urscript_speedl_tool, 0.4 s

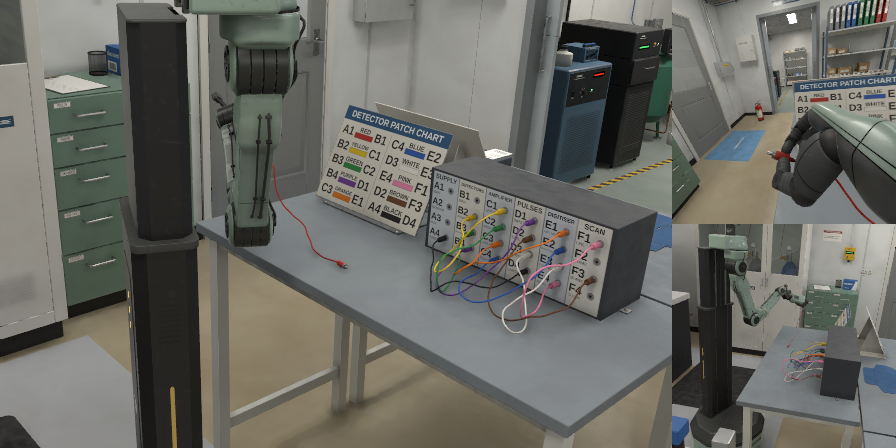R -207 611 2111, -28 70 65, 83 -17 54, 0, tips 22 41 128, 25 67 130, 8 54 75, -14 52 68. Base. Camera 831, 2 37 93, 100 -4 0

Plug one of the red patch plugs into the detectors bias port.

speedl(in_tool([0.155, 0.129, -0.187, -0.31, 0.26, 0.04]), a=5)
rq_move(255)
set_thumb([0.000, 0.000, 0.000])
set_index([0.000, 0.000, 0.000])
set_middle([0.000, 0.000, 0.000])
set_ring([0.000, 0.000, 0.000])
set_base([0.000, 0.000, 0.000])
